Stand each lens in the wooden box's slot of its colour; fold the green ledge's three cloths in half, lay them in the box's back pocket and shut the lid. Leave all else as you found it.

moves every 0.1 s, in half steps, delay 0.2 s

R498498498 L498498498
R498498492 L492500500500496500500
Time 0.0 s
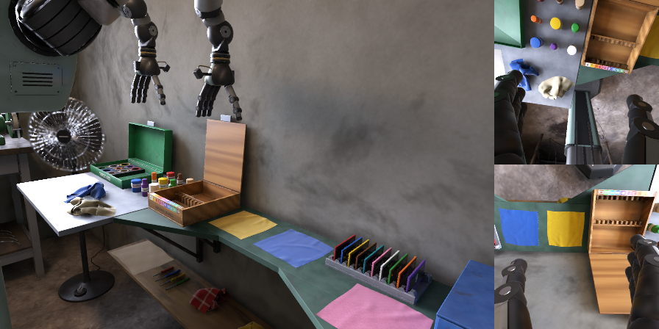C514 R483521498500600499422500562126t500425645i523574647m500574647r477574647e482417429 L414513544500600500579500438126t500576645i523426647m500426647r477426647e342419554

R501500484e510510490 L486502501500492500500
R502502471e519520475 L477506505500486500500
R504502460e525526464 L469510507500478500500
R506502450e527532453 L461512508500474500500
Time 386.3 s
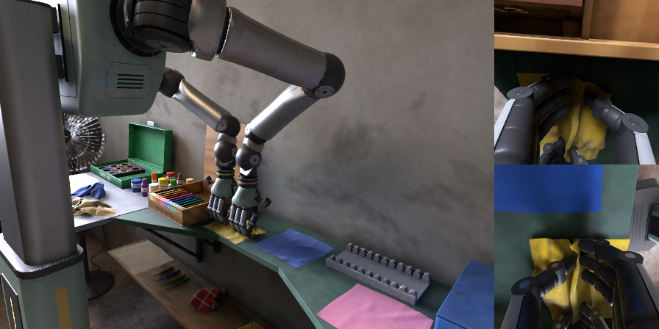C514 R506610479500600499430499429000t500492642i523510645m500510645r477510645e546493436 L487609502500600500570501571011t500515643i523487645m500487645r477487645e435498537

R498502498t500503499i500502502m500497500r500502502 L493502495t500491496
Rt500502500 Lt500493497i500501501m500509498
R498504498t500501500i500502501m500498500r500502501 L495504497t500494498i500499501m500508498r500500501
Rt500500501i500502501r500502501 L495506497t500496499i500498501m500507498r500499501
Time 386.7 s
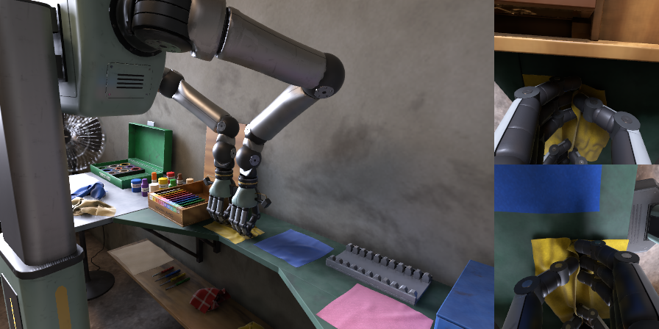C514 R506610479499600499430499429000t500493642i523507644m500510645r477507644e546493436 L486610501499600499570501571000t500505640i523497642m500489645r477497642e435499537

Rt500499501i500503501m500499501 Lt500498500i500497502m500506499r500498502
R498504498t500498501m500500501r500503501 Lt500499501m500505500
Lt500501502i500497502m500504500r500498502
Rt500498501 L496506499t500502502r500498501
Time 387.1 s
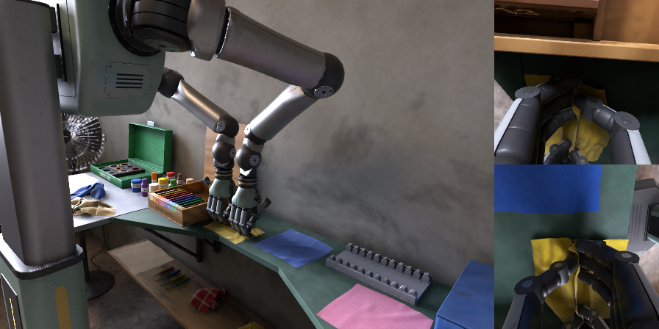C514 R506610479499600499430499429000t500493643i523507645m500510645r477508645e545493436 L486609501499600499570501571000t500505640i523495643m500490645r477496643e435499537

Rt500498501i500502501 Lt500502502i500498501m500502500r500498501
Lt500503502i500498501
Rt500497501i500503501m500501501 L498506500m500501501r500498501
Lt500503501
Rt500500501i500501500m500499500r500501500 Lt500500501i500499500m500502500r500499500
Rt500503499i500499500m500498500r500499500 Lt500497499i500501500m500504500r500501500
Rt500505498m500497499r500498499 Lt500496499
Ri500498500 Li500502500r500502500
L498506500t500496498m500504499
R498502498r500499500 Lm500505499
L498504500i500501500
R498500498 L498502500t500496498
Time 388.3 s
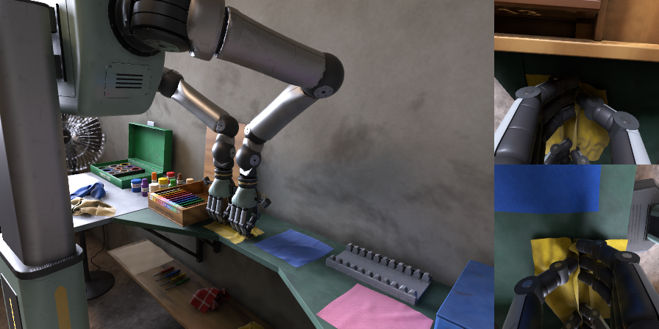C514 R506610479499600499430499429000t500492643i523508645m500509645r477507645e545493436 L485609501499600499571501571000t500508643i523494645m500491646r477495645e435499537

R498498498 L498500500
R498496500 L498498500
R498492500 L498494500
R498488498 L498490500r500501500
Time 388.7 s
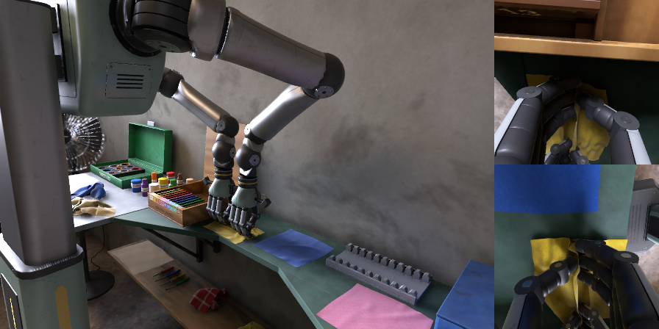C514 R506610479499600499430499429000t500493643i523507645m500510646r477507645e546493436 L485609501499600499571501571000t500508643i523495645m500492646r477496645e435499537

R498484498 L498486500
R498482500 L498482498
R498478500 L498478498
R500474498 L498474500
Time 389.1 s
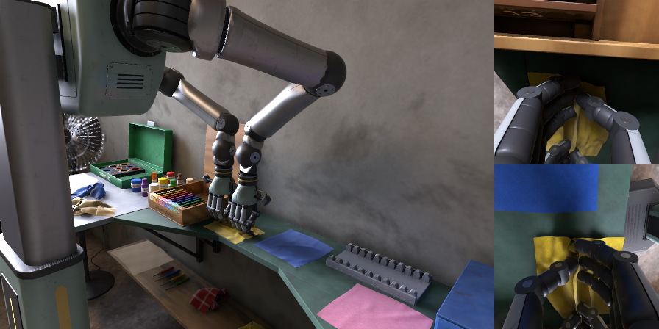C514 R506607479499600499430499429000t500493643i523507645m500510646r477507645e546492435 L486607501499600499570501571000t500508643i523495645m500492646r477496645e434498538

R498472498 L498472500
R498466500 L498466498
R498460500 L496460499
R498456498 L498456498
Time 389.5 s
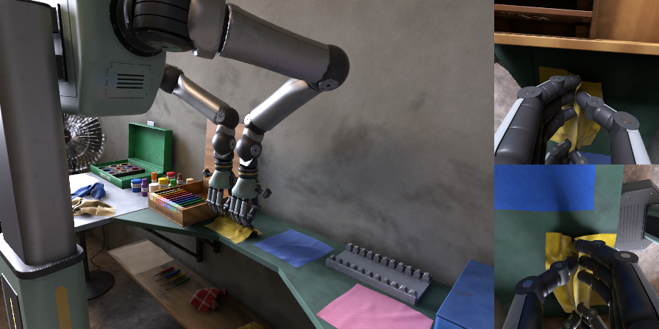C514 R506602479499600499430499429000t500493643i523507645m500510646r477507645e547489434 L486601501499600499570501571000t500508643i523495645m500492646r477496645e434495539

R498454498 L498454500
R498456500 L498456500
R498454500 L496456501
R498454498e504470499 L498454500
